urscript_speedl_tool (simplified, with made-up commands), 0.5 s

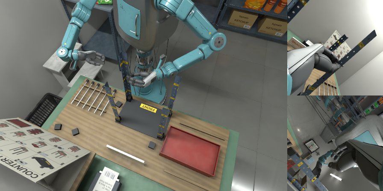R -254 764 671, 76 -8 -64, 65 15 75, 16, tips 16 31 124, 24 62 125, 7 62 125. L -78 690 514, -98 -6 18, 18 5 98, 0, tips 16 -42 124, 23 -54 125, 8 -52 127. Base. Camera 1785, -1 86 51, 100 1 0

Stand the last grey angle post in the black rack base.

right: speedl(in_tool([0.000, 0.000, 0.000, 0.00, 0.00, 0.00]), a=5)
right: rq_move(211)
right: set_thumb([0.000, 0.000, 0.000])
right: set_index([0.000, 0.000, 0.000])
right: set_middle([0.000, 0.000, 0.000])
left: speedl(in_tool([-0.024, 0.001, -0.002, 0.00, 0.00, 0.00]), a=5)
left: rq_move(255)
left: set_thumb([0.000, 0.000, 0.000])
left: set_index([0.000, 0.000, 0.000])
left: set_middle([0.000, 0.000, 0.000])
set_base([0.000, 0.000, 0.000])
